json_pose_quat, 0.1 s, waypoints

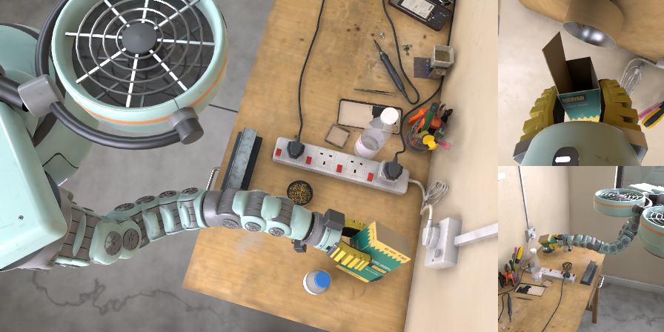R 517 488 877, 70 67 -24, -68 56 -47, 47. Camera 506 230 1747, -28 15 -95, 49 87 0
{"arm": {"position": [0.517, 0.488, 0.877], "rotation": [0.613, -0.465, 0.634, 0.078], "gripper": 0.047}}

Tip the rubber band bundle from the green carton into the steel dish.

{"arm": {"position": [0.521, 0.485, 0.884], "rotation": [0.608, -0.425, 0.661, 0.113], "gripper": 0.043}}
